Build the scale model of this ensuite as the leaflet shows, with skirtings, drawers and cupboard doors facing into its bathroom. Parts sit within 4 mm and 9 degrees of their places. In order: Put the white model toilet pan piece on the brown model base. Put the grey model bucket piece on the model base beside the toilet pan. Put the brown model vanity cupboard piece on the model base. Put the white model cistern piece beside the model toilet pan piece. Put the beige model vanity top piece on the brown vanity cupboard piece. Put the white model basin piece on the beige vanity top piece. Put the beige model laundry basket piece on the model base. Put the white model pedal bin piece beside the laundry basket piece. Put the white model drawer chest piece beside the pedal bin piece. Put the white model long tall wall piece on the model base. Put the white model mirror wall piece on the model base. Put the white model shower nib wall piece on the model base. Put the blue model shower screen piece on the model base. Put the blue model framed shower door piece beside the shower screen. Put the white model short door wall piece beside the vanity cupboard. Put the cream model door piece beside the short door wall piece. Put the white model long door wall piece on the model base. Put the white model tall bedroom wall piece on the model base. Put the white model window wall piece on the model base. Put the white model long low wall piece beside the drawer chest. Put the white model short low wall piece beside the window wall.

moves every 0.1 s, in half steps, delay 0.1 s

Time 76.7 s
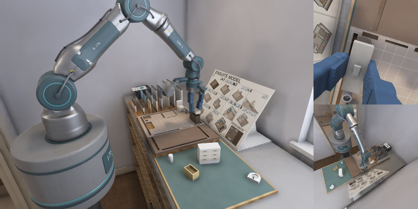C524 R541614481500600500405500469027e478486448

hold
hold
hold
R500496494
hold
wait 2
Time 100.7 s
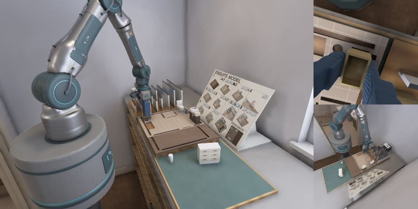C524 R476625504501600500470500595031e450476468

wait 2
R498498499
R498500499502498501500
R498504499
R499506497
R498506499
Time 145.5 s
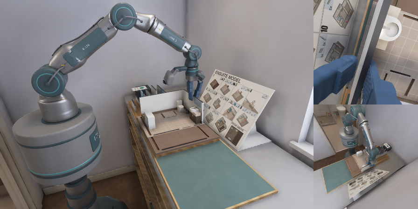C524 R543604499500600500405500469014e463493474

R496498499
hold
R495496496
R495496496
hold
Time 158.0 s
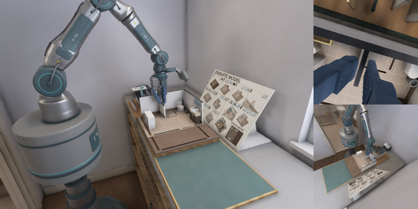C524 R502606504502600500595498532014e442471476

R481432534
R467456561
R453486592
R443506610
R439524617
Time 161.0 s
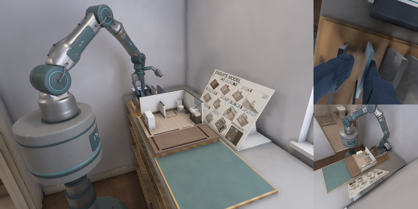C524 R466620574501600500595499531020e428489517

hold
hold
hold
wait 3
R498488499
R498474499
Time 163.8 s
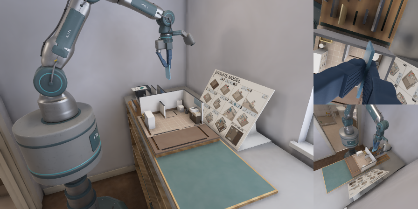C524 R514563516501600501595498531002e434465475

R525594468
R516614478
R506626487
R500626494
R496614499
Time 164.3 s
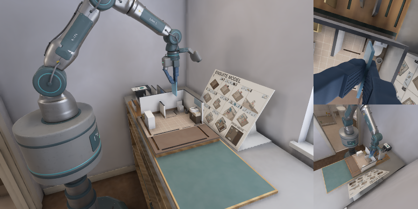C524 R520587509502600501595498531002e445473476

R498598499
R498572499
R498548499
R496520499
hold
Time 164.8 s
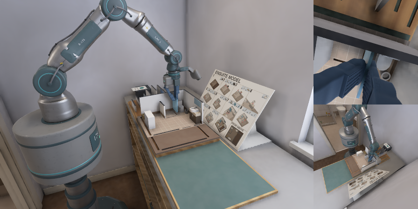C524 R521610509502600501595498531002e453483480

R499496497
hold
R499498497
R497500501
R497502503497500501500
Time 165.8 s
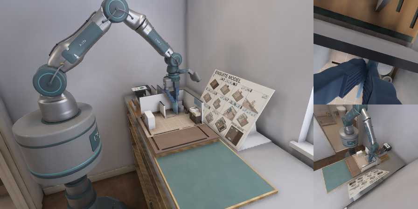C524 R520613510501600500595499531002e454485481

R497506497
R499504497
R499504497
hold
hold
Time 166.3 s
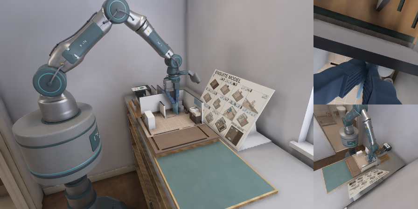C524 R520615510501600500595499531002e455486481

hold
R498498499500500500510
R498498499500500500503
hold
R499496497
R501496498
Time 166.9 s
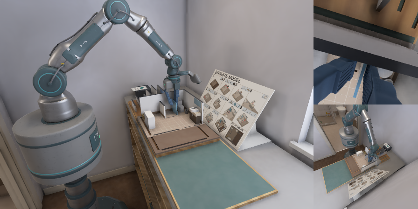C524 R520615510501600500595499531011e456486481

hold
R501498498
hold
hold
hold
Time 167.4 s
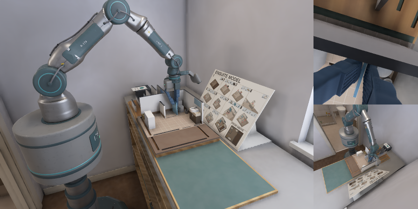C524 R521615510501600500595499531008e456486481

hold
hold
hold
hold
hold
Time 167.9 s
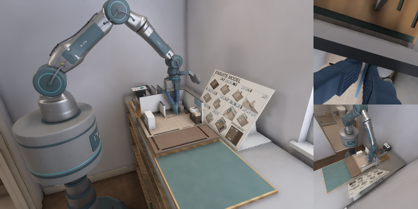C524 R521615510501600500595499531008e456486481

hold
hold
hold
hold
hold
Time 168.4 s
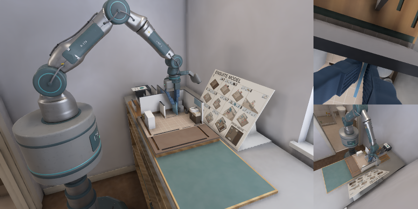C524 R521615510501600500595499531008e456486481

R500496500
hold
hold
R499498497
hold
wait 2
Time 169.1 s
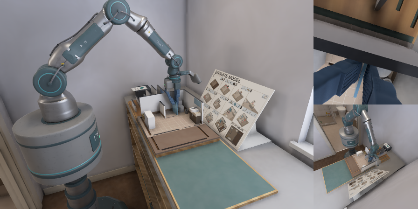C524 R521615510501600500595499531008e456487481

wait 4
R497496497
hold
hold
hold
R498484499
R498468499
R498444499
R497428497500500500512
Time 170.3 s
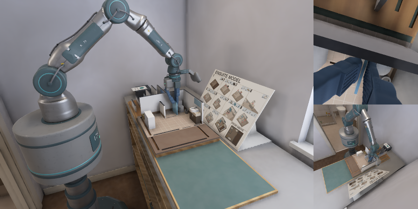C524 R521612510501600500595499531008e455485481

R496416499
R491416503
R474436521
R454460540
R426488560
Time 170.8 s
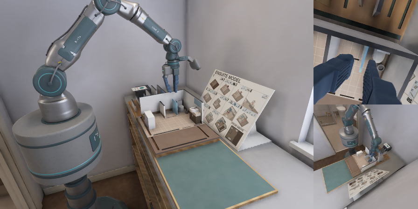C524 R519594512502600500595499531020e447476478

R410508576
R400524583
R399532585
R400538583
R402540582
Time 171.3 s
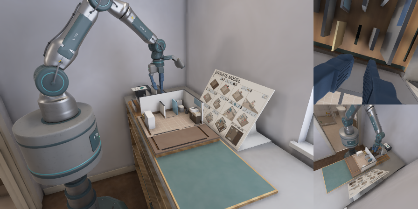C524 R497597531502600499595499531020e436472488

R408540577
R419540568
R440538548
R464532528
R484518512
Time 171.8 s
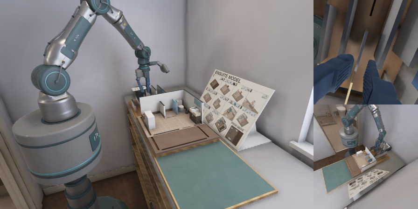C524 R476608550502600499595499531020e430475501

hold
hold
hold
hold
R499510497
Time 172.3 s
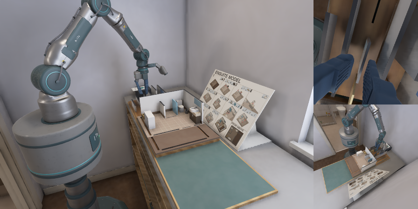C524 R474610551501600500595499531020e430477502

R497524497
R497534497
R496534499502500501500
R496528499
R495520496
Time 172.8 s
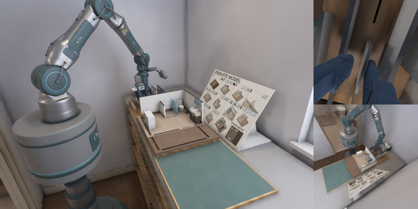C524 R474618551501600500595499531020e432480505

hold
hold
hold
R499498497500500500480
hold
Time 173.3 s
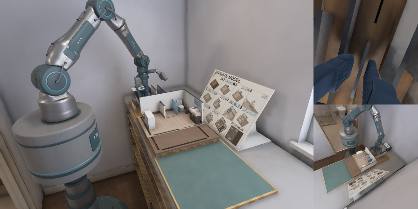C524 R473620551501600501595499531020e433481506

hold
hold
R498496499
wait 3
R499486497
R499474497
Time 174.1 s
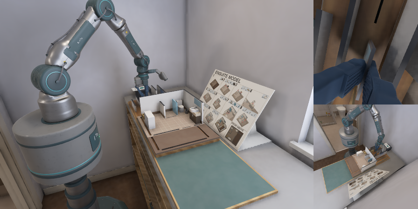C524 R473620551501600500595499531003e433481505

R499456497
R499440496
R505414491500494500500
R511394480500486500500
R522382465500472500500
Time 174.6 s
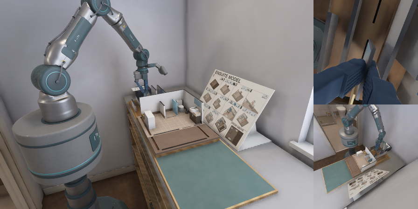C524 R474605550501600501594499534003e427472498

R534384451497460501500
R548396436497448501500
R558410422500438500500
R567426412500428500500
R571436406500422500500
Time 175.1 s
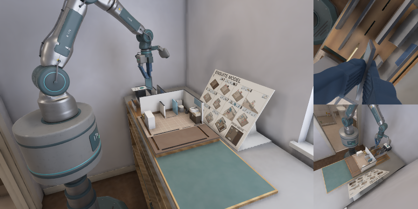C524 R484581537501600501576499565003e424463485

R574444403499418499500
R574450401499418498500
R569462406499422498500
R564482414500430500500
R556512427500440500500
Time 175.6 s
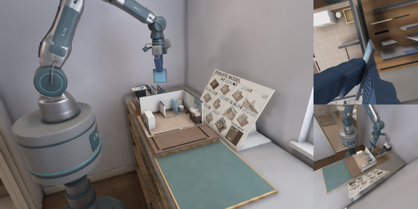C524 R503567513501600501515499599002e427460472

R546540437500448500500
R535572452498460498500
R524596465498472498500
R513618478498484498500
R505624489501492498500
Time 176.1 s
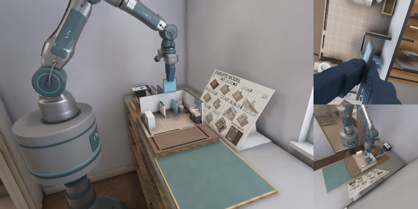C524 R514580499500600501473499596002e438466470

R499618496
R498600499
R496574499
R498550499
R499522497
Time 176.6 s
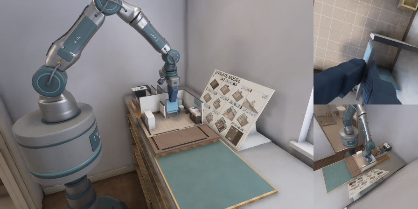C524 R515608498500600501470499595002e451477473

R499506497
hold
hold
R498498499
R496498501500498500500
R493498502
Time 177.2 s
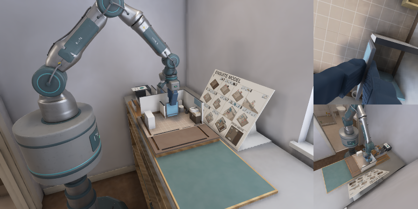C524 R515611498500600501470499595002e452479474

R491498501
R493500502498500499500
R496502501
R496506499
R497506497
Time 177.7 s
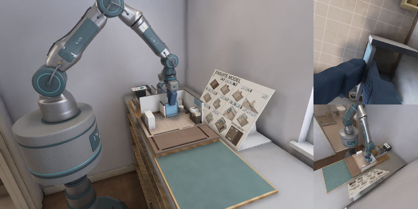C524 R514612499501600500469500595002e452479475

R497506497
R499504497
R498506499
R498506499
R498506499
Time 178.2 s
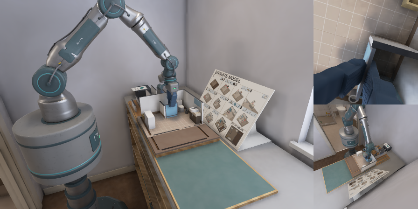C524 R514614499500600500469500595002e453480475

hold
hold
hold
R499496497500500500510
R499496497500500500503
R498498499
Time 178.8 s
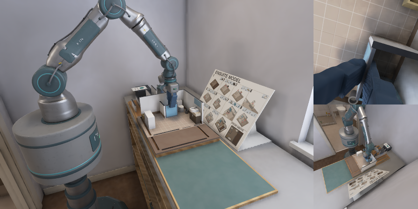C524 R514615499500600500469500595005e453481475

hold
R497498501
R497496501
hold
hold
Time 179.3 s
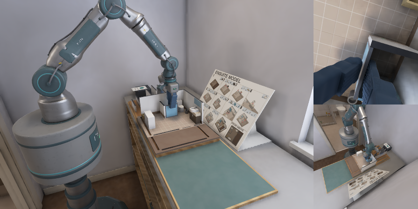C524 R514615499500600500469500595008e453481476

R496498499
hold
hold
hold
hold
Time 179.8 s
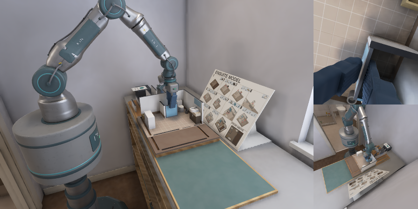C524 R514615499500600500469500595008e453481476

hold
R498484499
R498468499
R499446497
R499432497502500501516
R498416499502502501500
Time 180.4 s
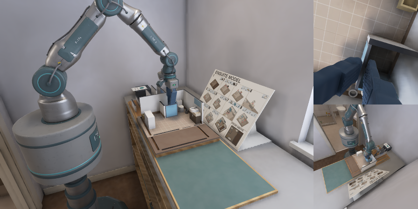C524 R514608499501600500469500595008e450478475

R496412505499508502500
R492426518499524502500
R488448534500544500500
R482472547500562500500
R480486554500574500500
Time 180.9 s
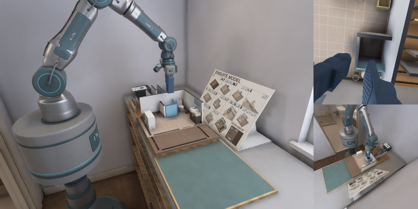C524 R512591504500600501491499600024e442470473

R478498557500578500500
R478504559500580500500
R478510559500580500500
R479514559502580499500
R479524559502580499500
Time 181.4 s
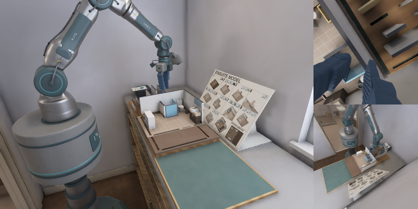C524 R507592519500600500557500582024e440471480

R480536558502578499500
R482556552500570500500
R484568540500558500500
R490564524501536498500
R494546508501516498500
